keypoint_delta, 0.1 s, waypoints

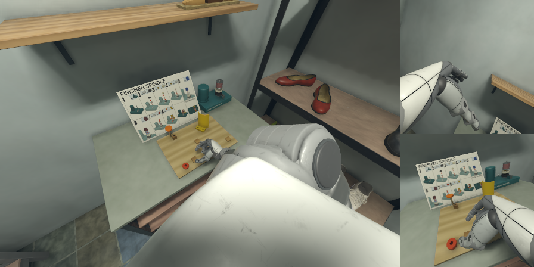R -13 574 346, -71 71 -2, -3 -1 100, 28, tips 14 20 134, 16 81 135, 7 47 80, -11 43 71. L -425 112 111, 8 43 90, 95 23 -20, 104, tips 9 10 133, 25 -112 135, 6 -113 135, -11 -113 131. Base. Head -53 50. Camera 673, 0 77 64, 100 0 0

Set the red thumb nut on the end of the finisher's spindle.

R494522482500500501500500491t500500500i500500500m500500500r500500501 L500500500 B500500500 E503498
